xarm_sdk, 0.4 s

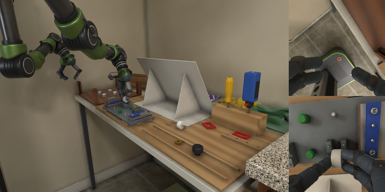R 519 106 81, 0 -3 -100, 0 100 -3, 13, tips 0 -16 145, 12 14 146, -12 15 147. L 326 423 159, 0 0 -100, 75 -66 0, 40, tips 0 29 129, 12 -28 131, -12 -28 131. Base. Camera 44 -775 366, 54 80 -28, 82 -57 -5
right.set_servo_cartesian([519.2, 105.6, 81.1, -178.3, -0.2, -179.8])
right.set_gripper_position(88)
right.move_thumb(0.0, -15.6, 145.2)
right.move_index(11.5, 14.4, 146.2)
right.move_middle(-11.5, 14.5, 146.6)
left.set_servo_cartesian([326.5, 423.1, 158.6, -179.9, 0.2, 48.8])
left.set_gripper_position(269)
left.move_thumb(0.0, 29.2, 129.1)
left.move_index(11.5, -28.0, 130.8)
left.move_middle(-11.5, -27.7, 130.8)
base.move(0.0, 0.0, 0.0)

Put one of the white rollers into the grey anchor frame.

right.set_servo_cartesian([518.5, 104.7, 77.8, -174.1, 0.0, -179.8])
right.set_gripper_position(0)
right.move_thumb(0.0, -6.0, 141.5)
right.move_index(11.5, 9.5, 144.7)
right.move_middle(-11.5, 9.3, 144.1)
left.set_servo_cartesian([326.5, 423.0, 158.7, -179.9, 0.2, 48.8])
left.set_gripper_position(266)
left.move_thumb(0.0, 29.2, 129.0)
left.move_index(11.5, -27.6, 130.7)
left.move_middle(-11.5, -27.3, 130.8)
